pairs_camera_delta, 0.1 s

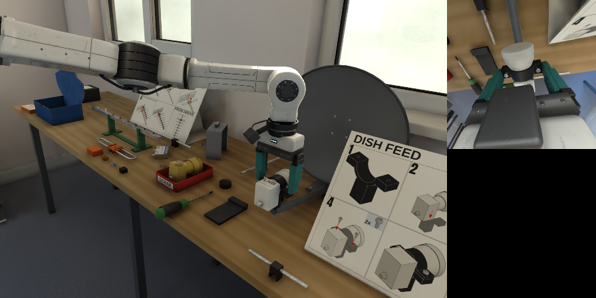R 126 75 784, -2 92 39, 71 29 -64, 83. Base. Camera 526, 2 -92 -39

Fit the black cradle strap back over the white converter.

position x=+0 y=+2 z=+1 grip=+11 | base forward=+0 left=+0 turn_left=+0.0
